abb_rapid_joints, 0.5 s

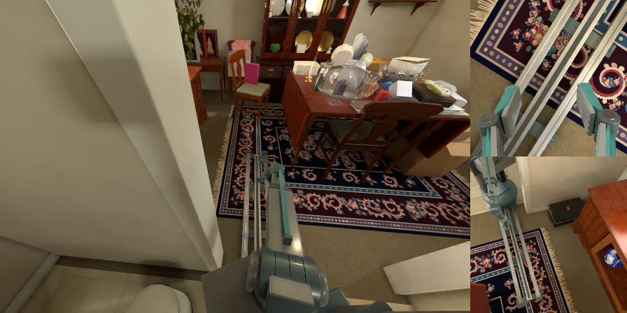R joints 32 71 14 85 20 -53 -51, 594 -265 468, 42 7 -91, 16 -99 0, 57. Torso joints 366. Base. Head -20 45. Camera 31 142 1359, 66 -24 -71, -34 -94 0
MoveAbsJ [32.0,70.9,14.1,85.2,20.3,-53.2,-50.8], vmax, fine, tool0;
g_MoveTo 57.4;
Set_torso [366.5];
Set_base [0.0,0.0,0.0];
Set_head [-20.0,45.1];

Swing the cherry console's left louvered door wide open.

MoveAbsJ [32.1,70.9,14.3,85.3,20.5,-53.2,-51.0], vmax, fine, tool0;
Set_base [0.0,0.0,16.2];
